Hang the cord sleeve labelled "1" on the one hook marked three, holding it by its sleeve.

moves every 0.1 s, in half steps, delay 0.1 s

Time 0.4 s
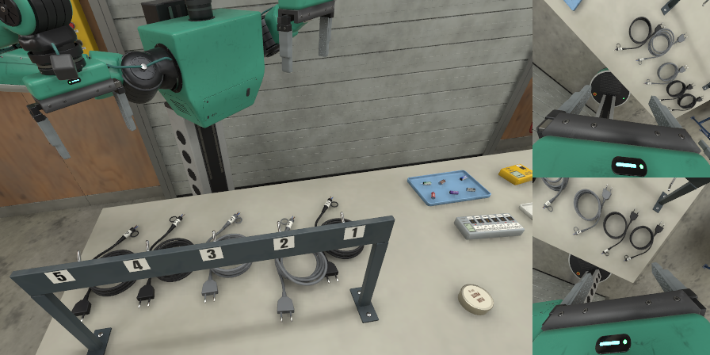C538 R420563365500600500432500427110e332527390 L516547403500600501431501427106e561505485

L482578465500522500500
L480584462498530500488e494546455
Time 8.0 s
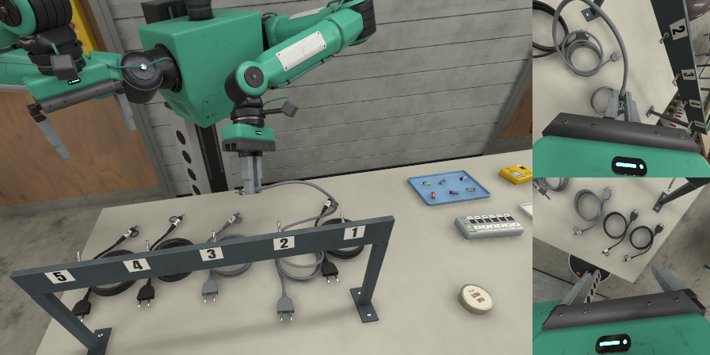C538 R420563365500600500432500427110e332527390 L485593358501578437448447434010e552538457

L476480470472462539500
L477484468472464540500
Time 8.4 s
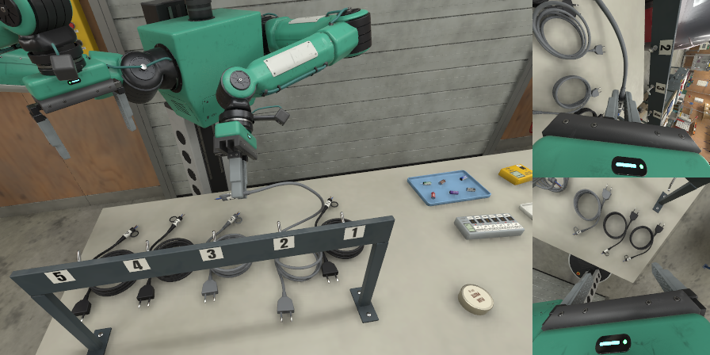C538 R420563365500600500432500427110e332527390 L479590350501564423485424436011e550546454

L485492468473470545500
L489496469473472545500
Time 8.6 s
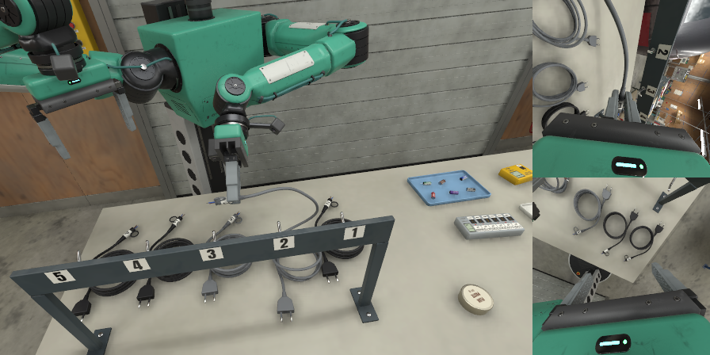C538 R420563365500600500432500427110e332527390 L477589346501557418505418444011e549552452

L493498478474476541500
L497496487477480538500
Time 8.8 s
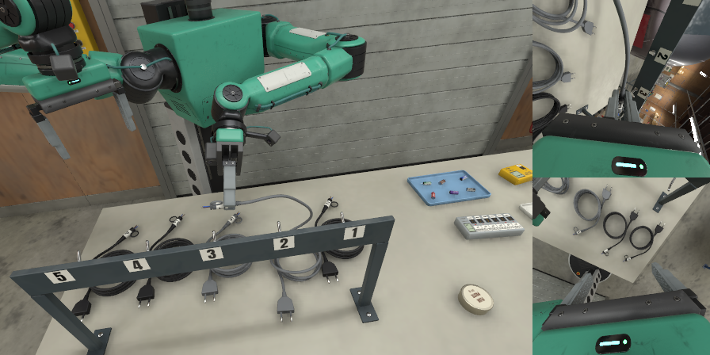C538 R420563365500600500432500427110e332527390 L476588343501549413525415453011e548560451

L499496494483488527500e496546501
L500496500490492516500
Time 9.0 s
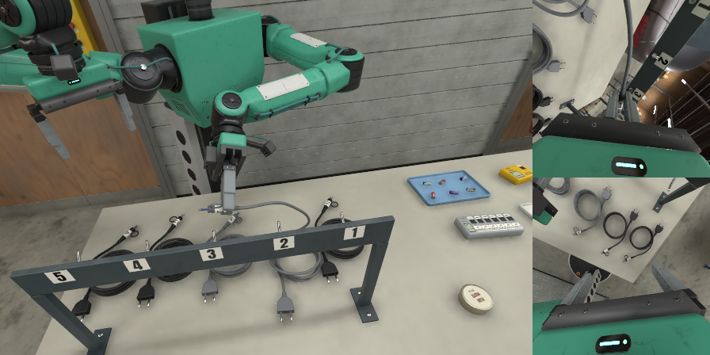C538 R420563365500600500432500427110e332527390 L475588341502541409540416463011e547568451

L500496502496496507500
hold
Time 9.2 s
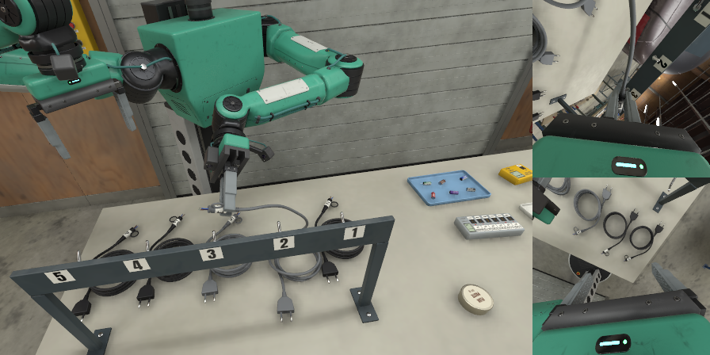C538 R420563365500600500432500427110e332527390 L475588340502538407547418467011e547571451

hold
hold
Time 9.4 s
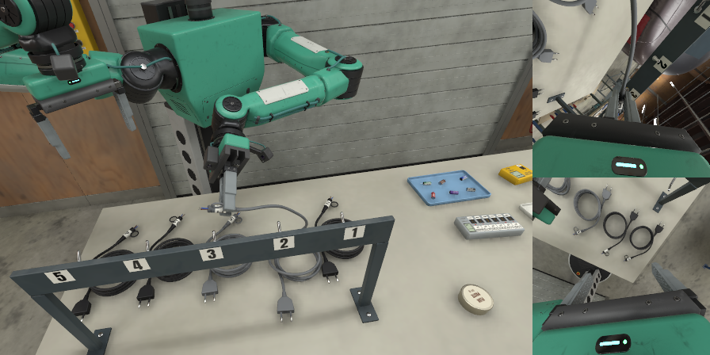C538 R420563365500600500432500427110e332527390 L475588340502538407548418468011e547571451

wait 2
L497500495
L495502486
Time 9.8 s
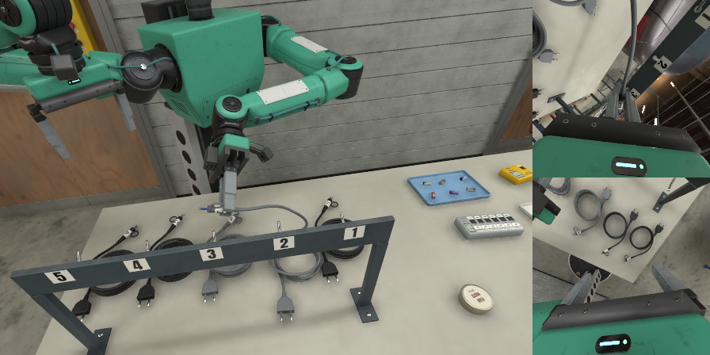C538 R420563365500600500432500427110e332527390 L475588340502538407548418468011e547571451

L495504480
L495504476
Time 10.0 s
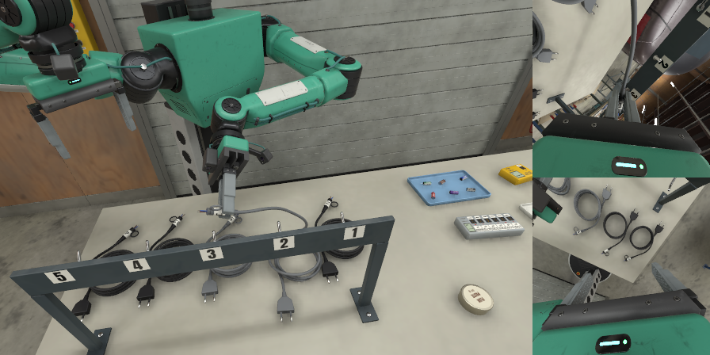C538 R420563365500600500432500427110e332527390 L475588338502538407548418468010e545571450

L497506477
L498506481
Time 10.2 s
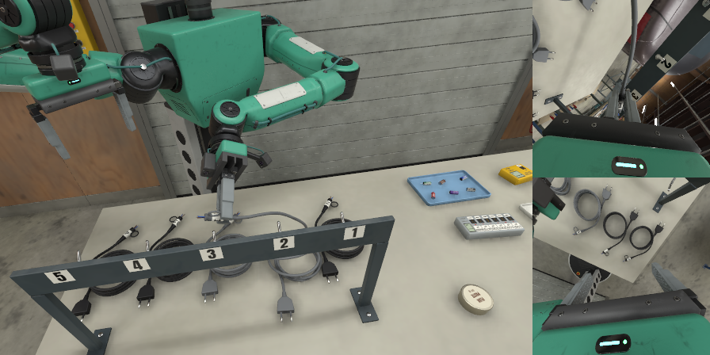C538 R420563365500600500432500427110e332527390 L474589336502538407548418468011e543571449

L502506484
L504506484
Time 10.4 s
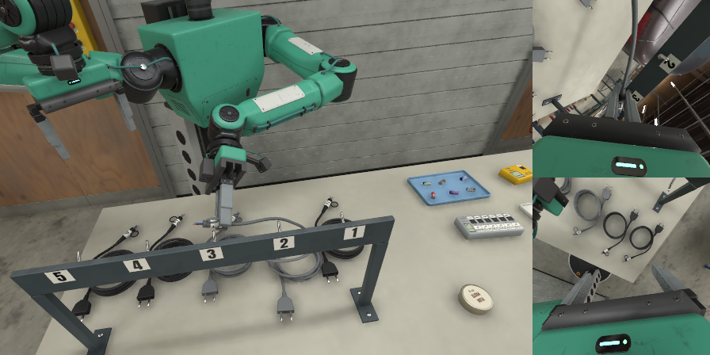C538 R420563365500600500432500427110e332527390 L474590333502538407548418468011e542572448

L501508486
L501510488
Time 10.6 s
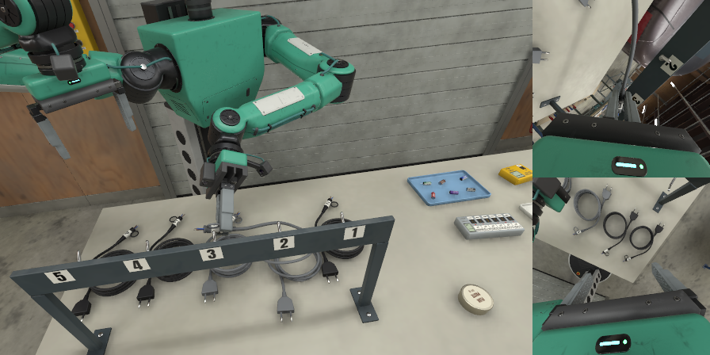C538 R420563365500600500432500427110e332527390 L475591331502538407548418468010e541572448

L503510488
L503510488
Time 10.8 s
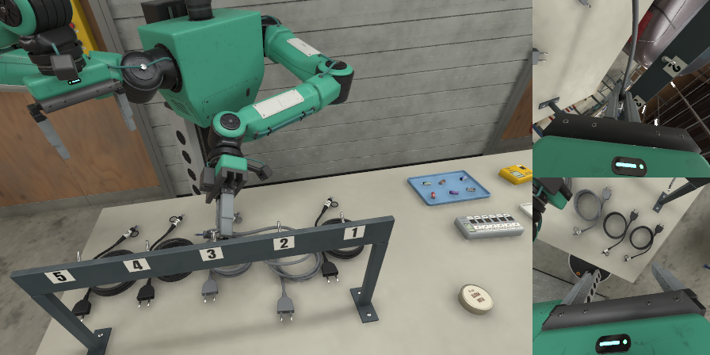C538 R420563365500600500432500427110e332527390 L474592329502538407548418468011e540573447

L501508488
L501506486
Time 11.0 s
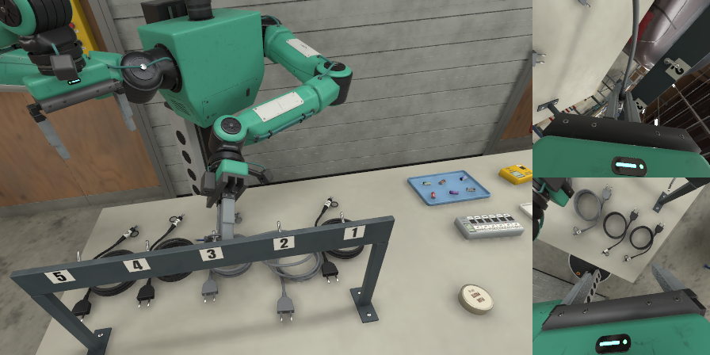C538 R420563365500600500432500427110e332527390 L475594328502538407548418468011e539574447

L501504488
L500504490
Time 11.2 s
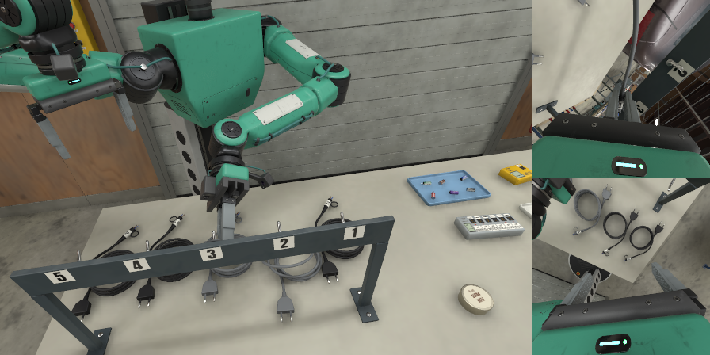C538 R420563365500600500432500427110e332527390 L475595326502538407548418468010e537574446

hold
hold
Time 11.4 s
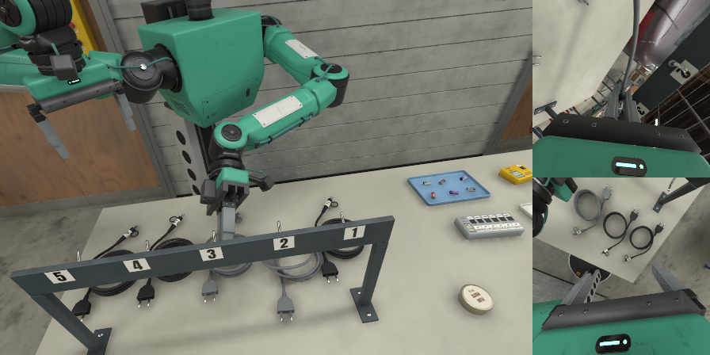C538 R420563365500600500432500427110e332527390 L475595324502538407548418468011e536574446

hold
hold
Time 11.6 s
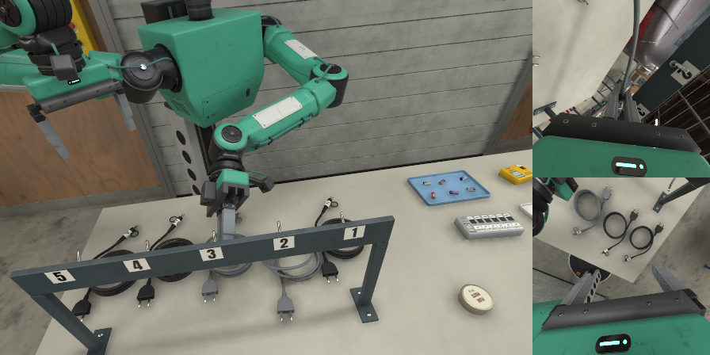C538 R420563365500600500432500427110e332527390 L475596324502538407548418468011e536574446

hold
hold
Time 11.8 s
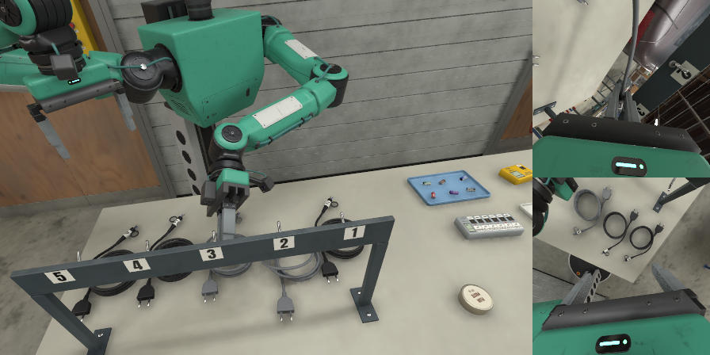C538 R420563365500600500432500427110e332527390 L475596324502538407548418468011e536574446

hold
L501496502500500500522
hold
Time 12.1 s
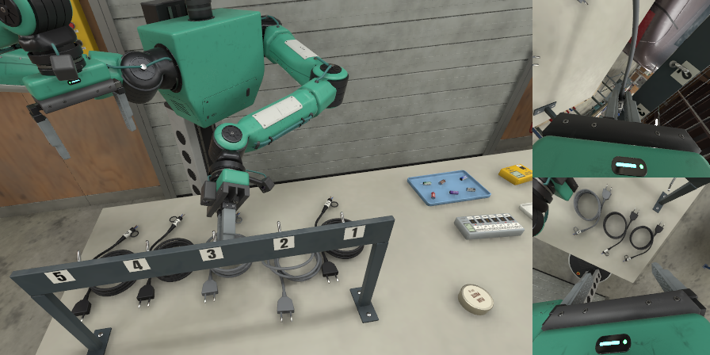C538 R420563365500600500432500427110e332527390 L475596324502538407548418468011e536574446

hold
L499498504
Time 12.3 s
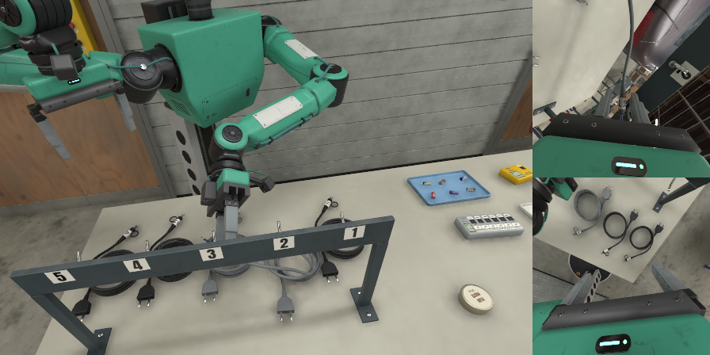C538 R420563365500600500432500427110e332527390 L475595324502538407548418468033e536574446

hold
L500496508
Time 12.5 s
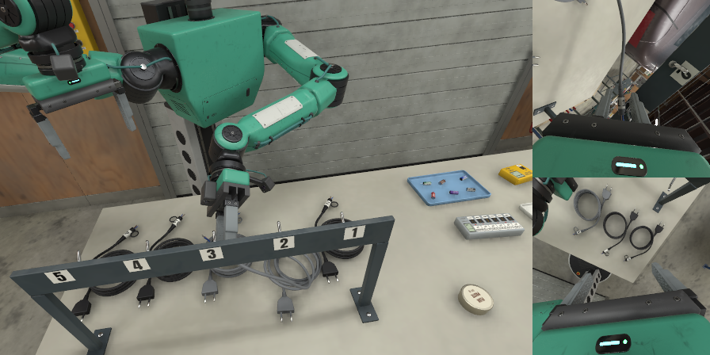C538 R420563365500600500432500427110e332527390 L475595324502538407548418468033e536574446

L500492516498500500506
L499486529
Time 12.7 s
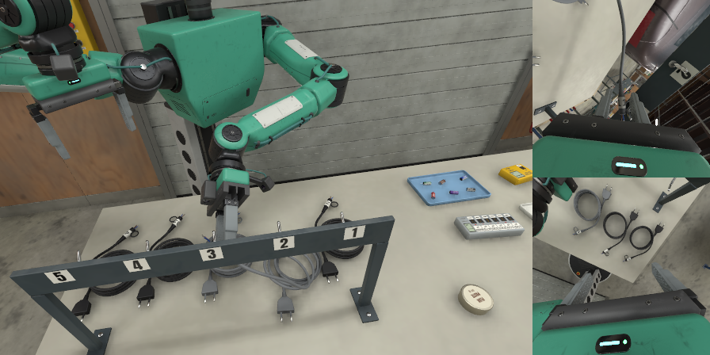C538 R420563365500600500432500427110e332527390 L475595325502538407548418468033e536574446

L498482543500500500514
L496474559
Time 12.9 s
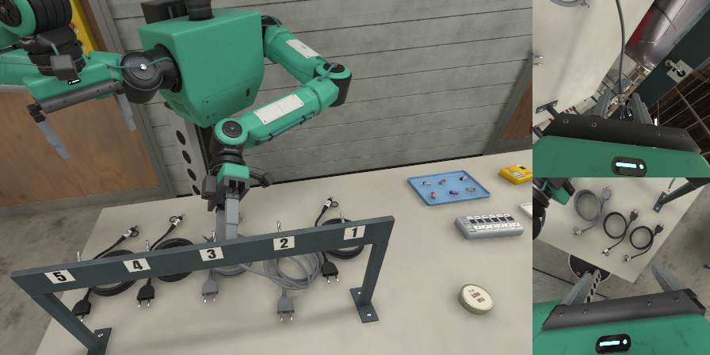C538 R420563365500600501432500427110e332527390 L475594328502537407548418468047e538574447

L500470570500500500506
L499470572e538482520
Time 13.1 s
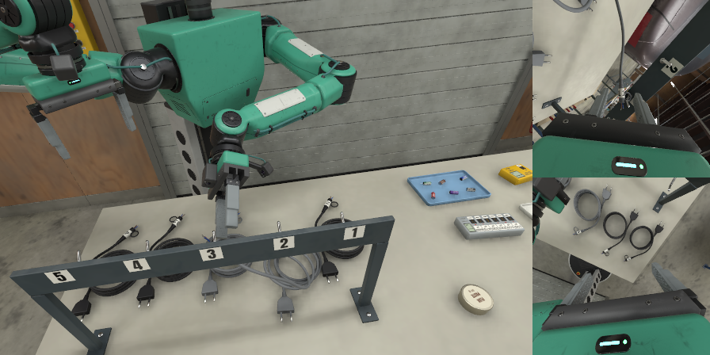C538 R420563365500600501432500427110e332527390 L475591334502537407548418468053e542574449

L499474565
L497480549
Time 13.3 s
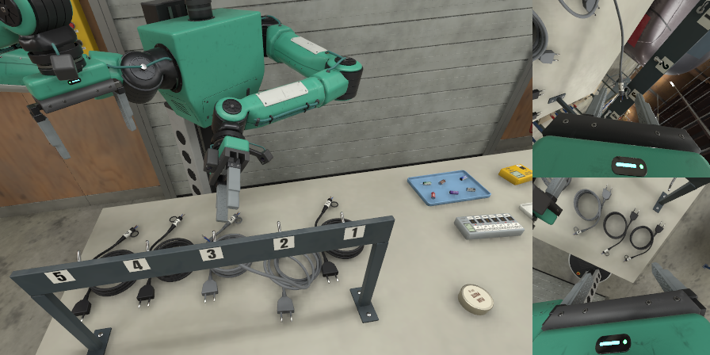C538 R420563365500600500432500427110e332527390 L475588342502537407548418468053e547572451

L497486530
L498492516
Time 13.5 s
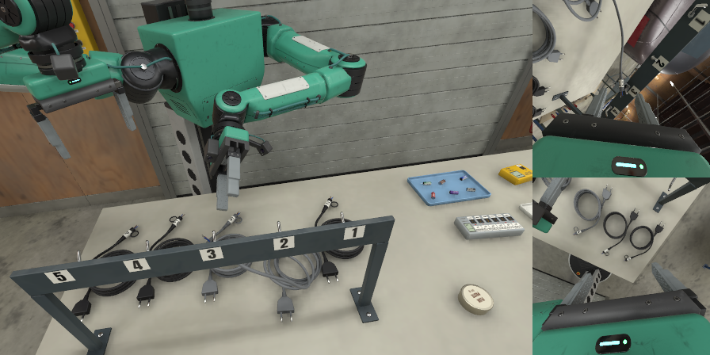C538 R420563365500600500432500427110e332527390 L475587346502537407548418468053e549571453

L500496508500500500503
hold
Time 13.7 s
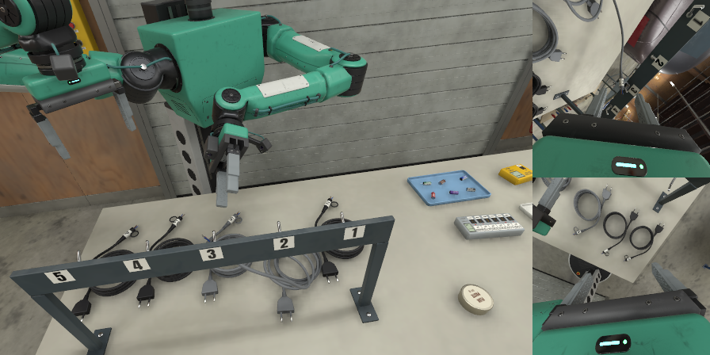C538 R420563365500600500432500427110e332527390 L475586347502537407548418468053e550570453

hold
hold
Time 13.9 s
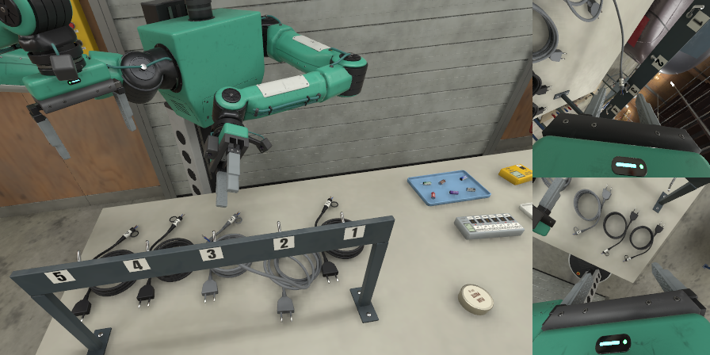C538 R420563365500600500432500427110e332527390 L475586347502537407548418468056e550570453

hold
hold
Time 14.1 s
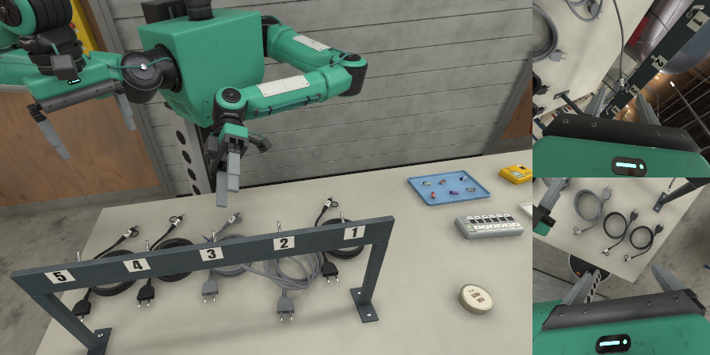C538 R420563365500600500432500427110e332527390 L475586347502537407548418468056e550570453

hold
hold
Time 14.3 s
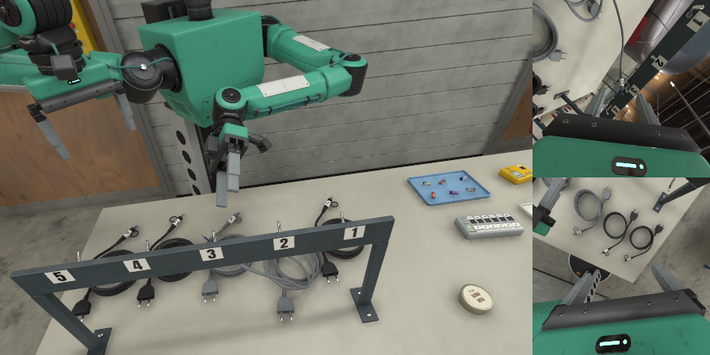C538 R420563365500600500432500427110e332527390 L475586347502537407548418468056e550570453

hold
hold
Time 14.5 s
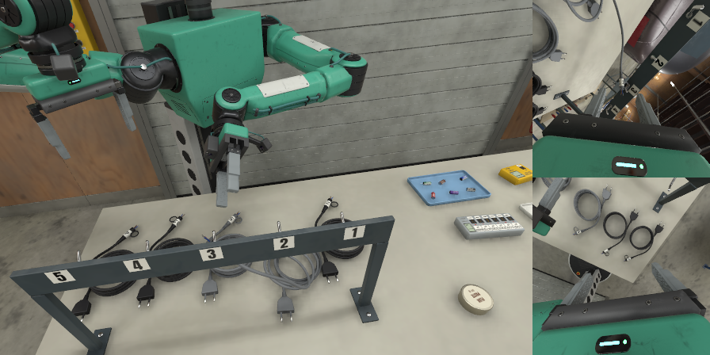C538 R420563365500600500432500427110e332527390 L475586347502537407548418468056e550570453

done
